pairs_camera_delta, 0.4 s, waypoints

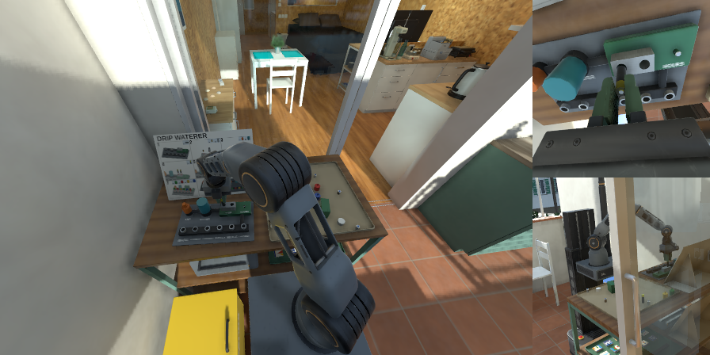R -182 82 721, 0 67 74, 100 -4 5, 12. Base. Head -7 47. Camera 693, 0 -68 -73

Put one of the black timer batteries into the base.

position x=+1 y=+1 z=-1 rotation rx=+1.2 ry=-0.1 rz=+0.0 grip=-12 | base forward=+0 left=+0 turn_left=+0.0
